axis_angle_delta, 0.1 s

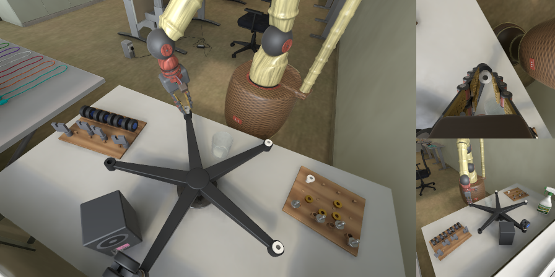R 472 -104 149, -24 6 -97, -94 21 25, 25. Base. Camera 851 361 679, -48 -41 -78, -70 71 6

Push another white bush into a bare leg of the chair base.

position: -0.2 0.0 -0.3; rotation: -0.25 -0.97 0.00 4.7; gripper: 0.0
